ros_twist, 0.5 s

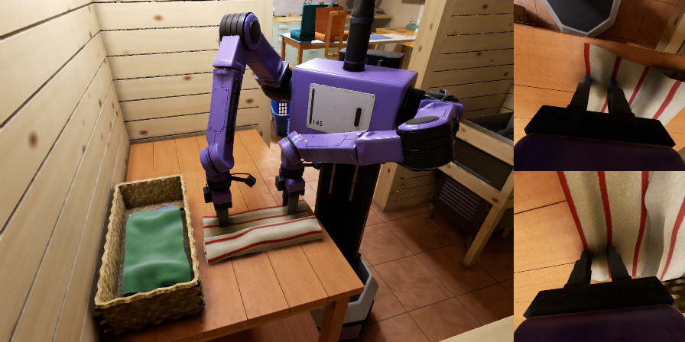R 469 -186 813, 0 0 -100, 64 77 0, 33. L 306 -48 814, 0 0 -100, 64 77 0, 34. Base. Camera 962 288 1418, -69 -48 -54, -57 82 0

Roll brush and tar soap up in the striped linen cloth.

right_twist: {linear: {x: 0.009, y: 0.011, z: 0.002}, angular: {x: 0.01, y: 0.00, z: 0.00}}
right_gripper: {position: 0.007}
left_twist: {linear: {x: 0.011, y: 0.012, z: 0.000}, angular: {x: 0.00, y: 0.00, z: 0.00}}
left_gripper: {position: 0.007}
cmd_vel: {linear: {x: 0.000, y: 0.000}, angular: {z: 0.000}}
